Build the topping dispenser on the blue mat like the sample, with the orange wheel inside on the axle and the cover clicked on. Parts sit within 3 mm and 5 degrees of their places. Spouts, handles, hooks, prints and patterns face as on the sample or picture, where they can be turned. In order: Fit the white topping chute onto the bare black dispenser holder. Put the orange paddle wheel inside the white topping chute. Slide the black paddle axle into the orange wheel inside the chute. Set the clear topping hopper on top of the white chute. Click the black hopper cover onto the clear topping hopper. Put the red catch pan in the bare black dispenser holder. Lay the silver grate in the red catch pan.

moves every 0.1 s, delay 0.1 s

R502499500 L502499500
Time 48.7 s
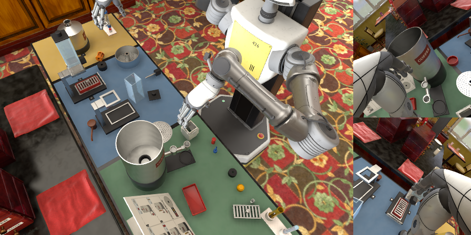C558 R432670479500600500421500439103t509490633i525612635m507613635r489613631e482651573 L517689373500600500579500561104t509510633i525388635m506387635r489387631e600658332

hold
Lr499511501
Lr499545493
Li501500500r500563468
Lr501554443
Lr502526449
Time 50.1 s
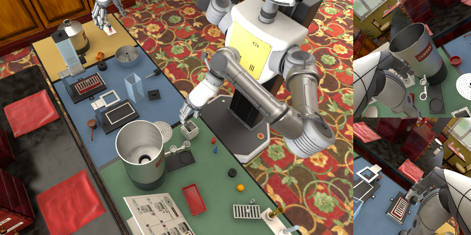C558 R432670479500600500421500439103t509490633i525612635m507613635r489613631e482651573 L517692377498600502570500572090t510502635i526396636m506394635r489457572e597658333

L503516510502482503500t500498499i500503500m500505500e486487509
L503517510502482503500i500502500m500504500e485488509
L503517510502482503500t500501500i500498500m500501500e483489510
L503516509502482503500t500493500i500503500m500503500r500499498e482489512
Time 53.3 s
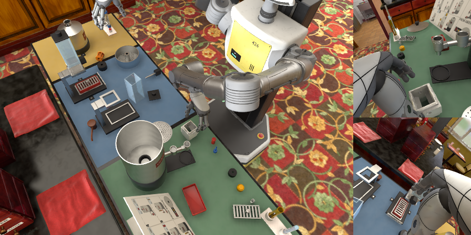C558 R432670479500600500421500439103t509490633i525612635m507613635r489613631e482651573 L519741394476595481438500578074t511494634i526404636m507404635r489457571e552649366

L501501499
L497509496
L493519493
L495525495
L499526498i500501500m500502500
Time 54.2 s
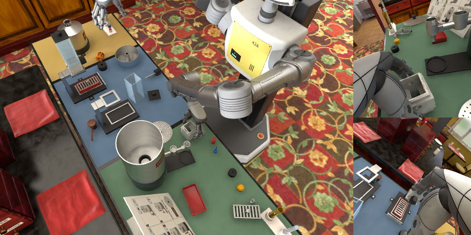C558 R432670479500600500421500439103t509490633i525612635m507613635r489613631e482651573 L517754392476595480438500578073t511494634i526404636m507406635r489457571e549658366

Lt500493500i500504500m500504500r500499499
Lt500498500i500501500m500502500r500500501
Lt501495500i500505500m500505500r500500501
Lt501496500i500504500m500505500
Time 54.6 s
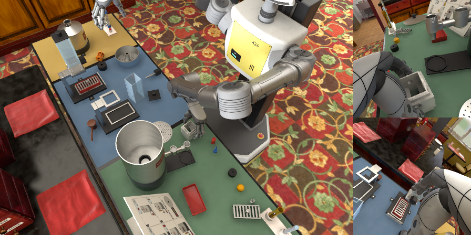C558 R432670479500600500421500439103t509490633i525612635m507613635r489613631e482651573 L517755392476595481438500578065t512489634i526407636m506409635r489456571e548659366

Lt501496500
Lt500501500i500504500m500504500
Li500505500m501500500
Lt500494500i500502500m500503500r500500499
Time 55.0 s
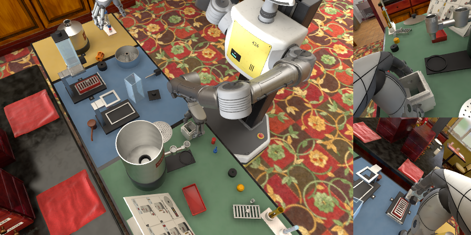C558 R432670479500600500421500439103t509490633i525612635m507613635r489613631e482651573 L517755392476595481438500578059t512487634i526411636m506413636r489457572e548659366

Lt501481498i499506499m500508498r500500497
Lt502471495i499511498m499513496
Lt502473495i499512498m500514496r500500497
Lt501476496i499513499m500514497r500500497
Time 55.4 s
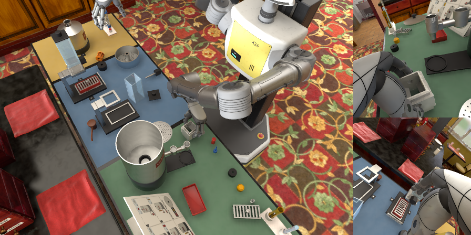C558 R432670479500600500421500439103t509490633i525612635m507613635r489613631e482651573 L517755392476595481438500578055t513485634i525414635m507414635r489457569e548659366

Lt501479497i499511499m500512498r500500497
Lt501482497i499508499m500510498r500500497
Lt500484498i500507499m500509498r500499497
Lt500487499i500506500m500508499r500499497
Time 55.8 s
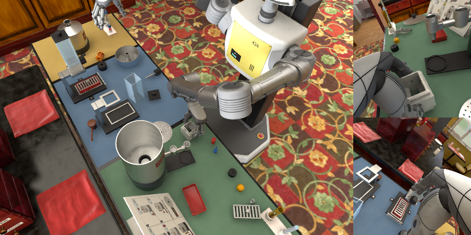C558 R432670479500600500421500439103t509490633i525612635m507613635r489613631e482651573 L517755392476595481438500578055t513485634i525414635m507414635r489457566e548659366

L501496500t500488499m499507499r500499497
L500482500500502500500t500489499r500499497
L498465500500505500500t500489499
L493454502500510501500t500489499i499505499r500499499
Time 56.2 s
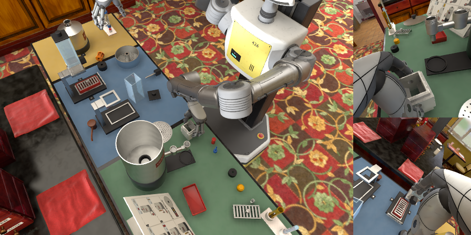C558 R431671479500600500421500439103t509490633i525612635m507613635r489613631e482651573 L517752392476595481439500579056t513486634i526414636m507414636r489455562e549657366

R502498500 L487452504501515501500t500489499m500507499r500498499
L483452504501518501500t500488499e517464502
L481453504500518502500t500488499
L479453505500518502500t500487499
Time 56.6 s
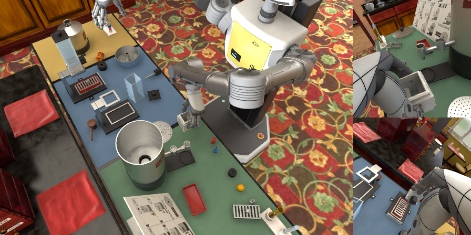C558 R432670479500600500421500439103t509490633i525612635m507613635r489613631e482651573 L511733393471595487455499589056t513486634i525414635m507414636r489453560e556642365

L479454505501518502500t500487499
L478454505501519502500t499487499
L477455506501519502500t499487498
L474458507501518502500t499487498
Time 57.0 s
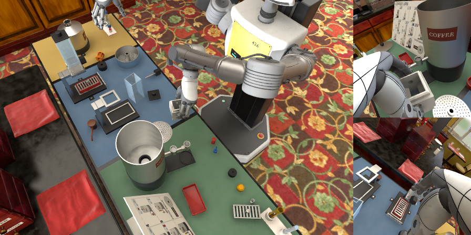C558 R431670479500600500421500439103t509490633i525612635m507613635r489613631e482651573 L501713396467594496481497598056t513486634i525414635m507414636r489453560e564631365

L471460507501518502500t499487498
L466464508501519501500t499487499
L462469509501519501500t499488499
L458477510502518502500t499488499e491504505
